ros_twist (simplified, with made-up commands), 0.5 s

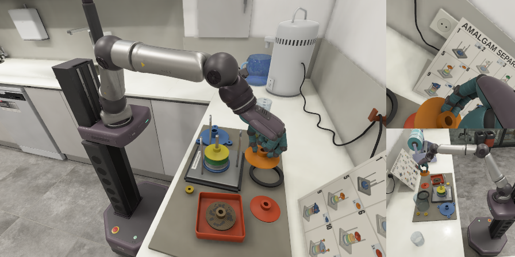R 723 -208 221, 3 0 -100, 99 -10 3, 21, tips 16 28 125, 24 63 126, 7 64 125, -10 42 57, -22 41 52. Base. Camera 689 -626 567, -29 76 -57, 94 33 -5

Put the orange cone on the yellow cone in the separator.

twist: {linear: {x: -0.186, y: 0.132, z: 0.064}, angular: {x: 0.00, y: 0.00, z: -0.34}}
gripper: {position: 0.006}
thumb: {thumb_x: 0.000, thumb_y: 0.000, thumb_z: 0.000}
index: {index_x: 0.000, index_y: 0.000, index_z: 0.000}
middle: {middle_x: 0.000, middle_y: 0.000, middle_z: 0.000}
ring: {ring_x: -0.001, ring_y: 0.002, ring_z: -0.001}
little: {little_x: 0.000, little_y: 0.000, little_z: 0.000}
cmd_vel: {linear: {x: 0.000, y: 0.000}, angular: {z: 0.000}}
